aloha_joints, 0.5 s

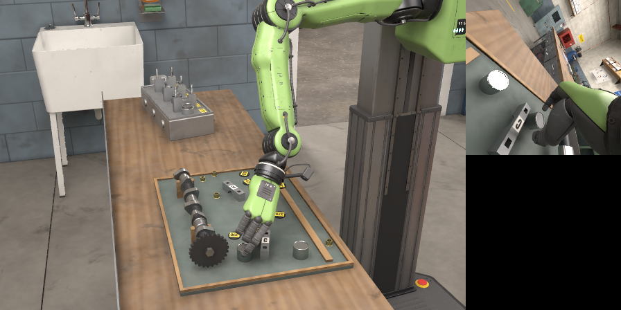R joints -59 95 86 -31 100, 340 -669 906, -11 -42 -90, 92 -39 7, 29, tips 15 16 124, 15 77 126, 6 43 74, -10 40 66. Torso joints 786. Base. Camera 1230 -1008 1562, -85 30 -43, 34 94 -1
[-1.027, 1.657, 1.499, -0.539, 1.752, 0.30, 0.015, 0.016, 0.124, 0.015, 0.077, 0.126, 0.006, 0.043, 0.074, -0.010, 0.040, 0.066, 0.786, 0.000, 0.000, 0.000]

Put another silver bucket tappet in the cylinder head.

[-1.027, 1.652, 1.411, -0.321, 1.701, 0.30, 0.015, 0.016, 0.124, 0.015, 0.077, 0.126, 0.006, 0.043, 0.074, -0.010, 0.040, 0.065, 0.786, 0.000, 0.000, 0.000]
